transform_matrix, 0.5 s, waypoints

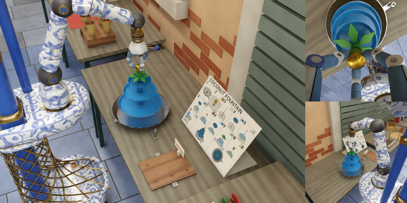R 483 -65 1064, 1 0 -100, -90 -43 -1, 29, tips 0 -22 146, 20 11 146, -20 11 146. Base. Camera -23 -1359 2046, 31 69 -66, 91 -41 0
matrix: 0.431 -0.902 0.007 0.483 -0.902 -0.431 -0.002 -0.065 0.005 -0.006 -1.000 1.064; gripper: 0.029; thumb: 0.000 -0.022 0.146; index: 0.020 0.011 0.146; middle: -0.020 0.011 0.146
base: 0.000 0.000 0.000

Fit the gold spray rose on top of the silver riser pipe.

matrix: -0.261 -0.965 0.003 0.483 -0.965 0.261 -0.010 -0.065 0.009 -0.005 -1.000 1.063; gripper: 0.014; thumb: 0.000 -0.006 0.138; index: -0.001 -0.001 0.135; middle: 0.000 -0.001 0.135
